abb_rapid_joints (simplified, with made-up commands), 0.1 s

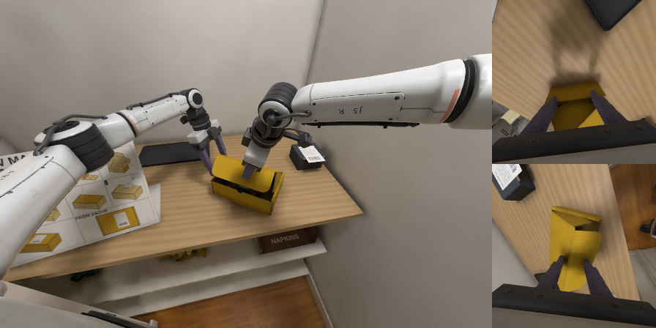R joints 112 4 -111 84 -81 55 -5, 523 99 1025, 31 27 -91, -95 14 -29, 50. L joints 84 31 -83 50 100 -87 98, 600 238 941, -5 -28 -96, 98 -18 0, 84. Torso joints 398. Base. Head 14 41. Camera 150 19 1375, 73 18 -66, 24 -97 0
T_ROB_R: MoveAbsJ [112.2,3.7,-110.9,84.1,-80.6,54.6,-4.9], v10, fine, tool0;
T_ROB_R: g_MoveTo 50.2;
T_ROB_L: MoveAbsJ [83.6,31.5,-83.0,50.2,99.7,-87.1,97.7], v10, fine, tool0;
T_ROB_L: g_MoveTo 83.9;
Set_torso [397.6];
Set_base [0.0,0.0,0.0];
Set_head [13.7,41.2];

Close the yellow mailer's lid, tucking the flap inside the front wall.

T_ROB_R: MoveAbsJ [113.2,1.4,-114.7,86.0,-87.9,51.0,3.0], v200, fine, tool0;
T_ROB_R: g_MoveTo 40.2;
T_ROB_L: MoveAbsJ [83.0,31.3,-83.2,50.3,99.5,-86.3,97.8], v50, fine, tool0;
Set_base [0.1,-0.1,0.0];
